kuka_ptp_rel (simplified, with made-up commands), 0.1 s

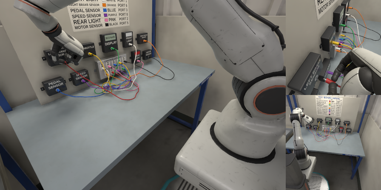R joints -22 39 65 -59 80 114, 815 166 206, 49 19 -85, 0 -98 -22, 0, tips 25 52 155, 26 78 157, 9 64 89, -14 62 79, -31 60 72. Torso joints 487. Base. Camera 89 422 422, 56 -64 -52, -76 -65 -2

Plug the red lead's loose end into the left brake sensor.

GRIP(0.4)
